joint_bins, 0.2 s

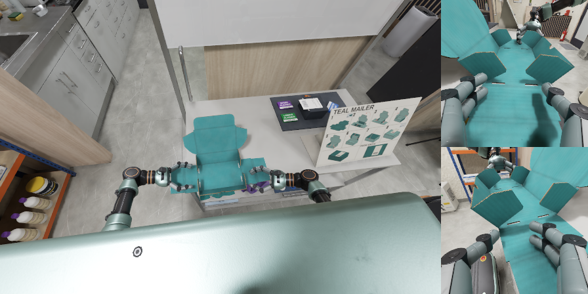R joints -18 24 81 101 -70 -23, 340 -189 23, 26 90 -36, 96 -27 3, 44, tips 0 -31 145, 12 30 147, -12 30 146. L joints -1 12 70 85 -86 -20, 384 109 37, 2 -95 -30, -100 -3 0, 82, tips 0 50 147, 12 -49 148, -12 -49 148. Torso joints 830. Base. Head -7 60. Camera 115 -7 755, 49 -6 -87, -12 -99 0

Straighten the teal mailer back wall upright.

128 128 128 128 128 128 90 128 128 128 128 128 128 128 128 128 128 128 128 128 128 128 255 128 152 116 128 106 119 128 103 117 128 128 128 128 128 128
